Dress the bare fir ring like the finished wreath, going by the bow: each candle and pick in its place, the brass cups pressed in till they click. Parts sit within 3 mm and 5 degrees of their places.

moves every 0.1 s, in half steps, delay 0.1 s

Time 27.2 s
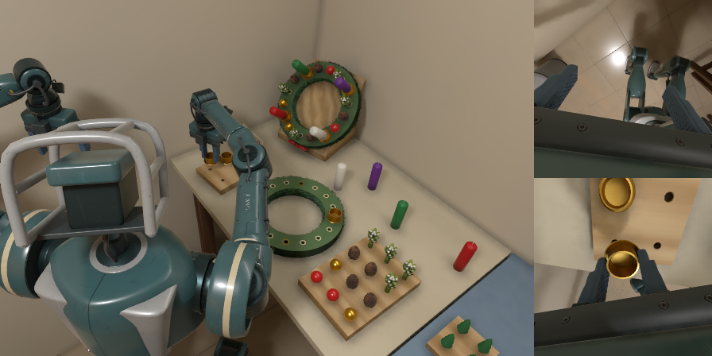C544 R456709490500600500587500451037e501655426 L377664436500600500598500482110e320627389

R565486420
R568494415
R572498413
R572502413
R569504414
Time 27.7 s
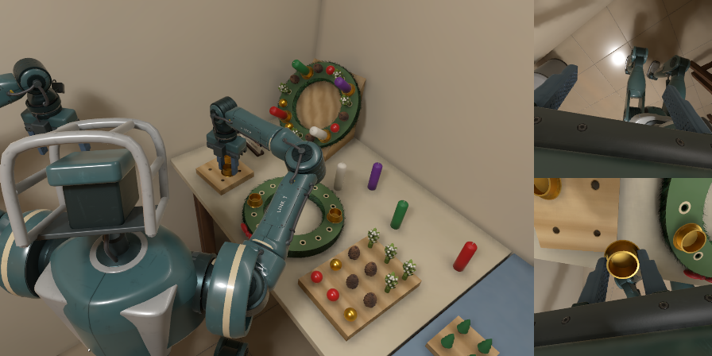C544 R474706468500600501587501451037e531649413 L377664436500600500598500482110e320627389

R571502415e583494432
R571502415e581498426
R572502413e575506422
R571502415e572514417
R572502413e566518412
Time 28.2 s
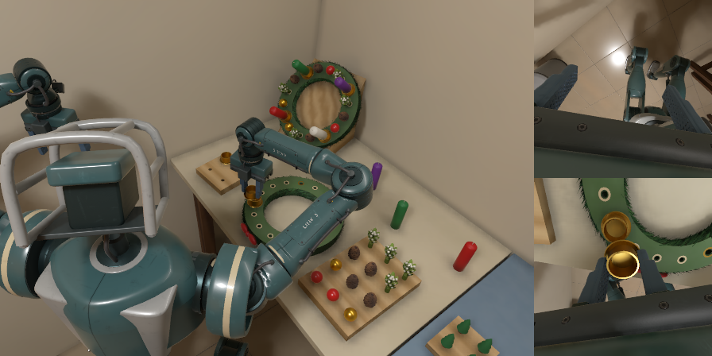C544 R493707445500600501587500451037e553650393 L377664436500600500598500482110e320627389

R572504413e560524406
R571508415
R562516425
R551524438
R533532459
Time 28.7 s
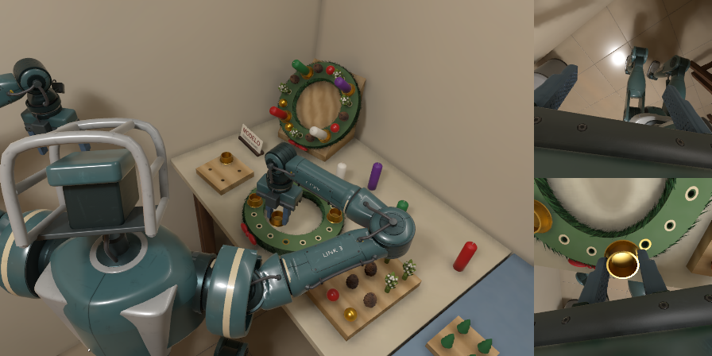C544 R511709423500600501587500451037e566659368 L377664436500600500598500482110e320627389

R515534484
R504522498
hold
hold
R500500500
